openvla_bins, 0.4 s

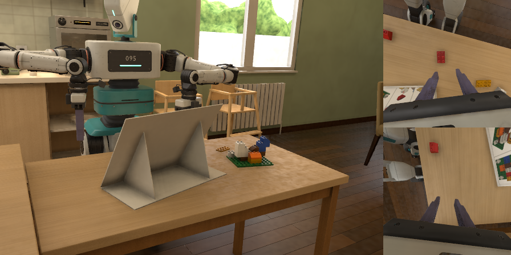R -421 29 1245, -4 97 26, 27 26 -93, 46. L -18 36 1440, -4 97 25, 62 -17 77, 56. Base. Camera 482, 4 -97 -26

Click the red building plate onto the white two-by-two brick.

128 128 128 128 128 128 92 97 139 136 127 149 133 112 128 128 128
